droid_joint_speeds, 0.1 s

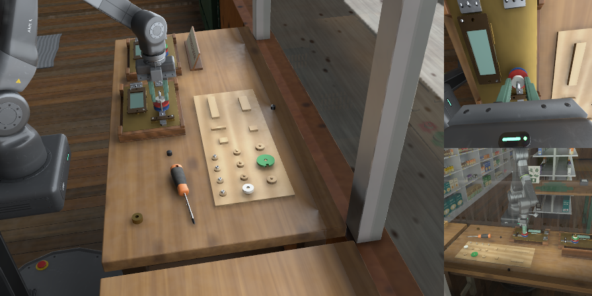R joints -32 35 99 0 46 -58, 458 170 69, 0 0 -100, 100 -1 0, 27. Torso joints 503. Base. Camera 480 -1080 815, 10 79 -61, 99 -16 -4

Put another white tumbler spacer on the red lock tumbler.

[0.01, 0.04, 0.04, 0.00, -0.08, -0.01, 0.81, 0.000, 0.000, 0.000, 0.00]
